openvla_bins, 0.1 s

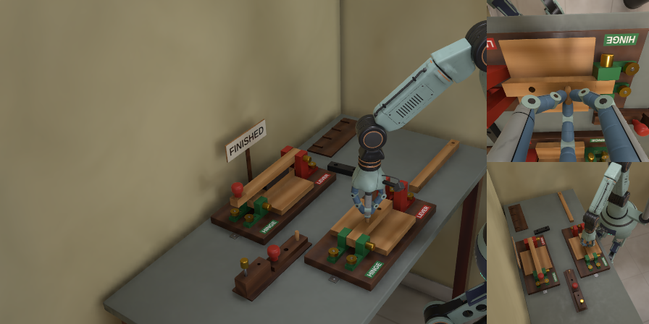R 347 136 1691, 7 85 53, -94 24 -25, 6, tips 0 -11 146, 10 6 146, -10 6 146. Base. Camera 1150, -9 -85 -52

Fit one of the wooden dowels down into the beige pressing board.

128 125 126 128 128 128 0 128 128 128 128 128 128 128 128 128 128 128 128
